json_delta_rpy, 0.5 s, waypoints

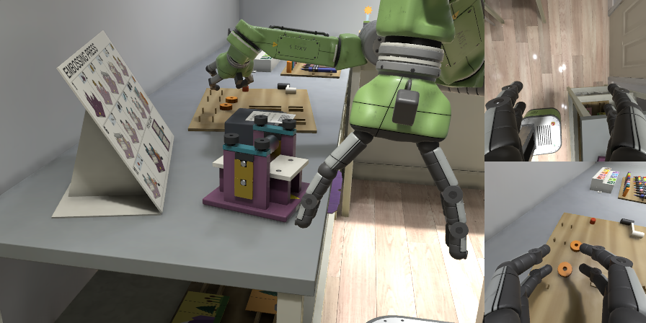R 632 -290 894, 38 -74 -55, -88 -47 2, 44, tips 18 -30 146, 18 30 146, -18 30 147, -18 -30 146. L 246 628 969, 9 23 -97, 99 -7 7, 126, tips 18 74 147, 18 -74 147, -18 -74 147, -18 74 147. Base. Camera 276 1134 1229, 20 -91 -36, -98 -22 0

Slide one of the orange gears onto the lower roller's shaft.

{"right": {"position": {"x": 9.4, "y": -15.5, "z": -10.9}, "rotation": {"roll": -0.3, "pitch": -0.9, "yaw": 0.2}, "thumb": {"thumb_x": 0.0, "thumb_y": -0.1, "thumb_z": 0.0}, "index": {"index_x": 0.0, "index_y": 0.1, "index_z": -0.1}, "middle": {"middle_x": 0.0, "middle_y": 0.1, "middle_z": -0.1}, "ring": {"ring_x": 0.0, "ring_y": -0.1, "ring_z": -0.1}}, "left": {"position": {"x": -0.1, "y": 0.3, "z": -0.2}}, "base": {"forward": -0.1, "left": 0.1, "turn_left": 0.0}}
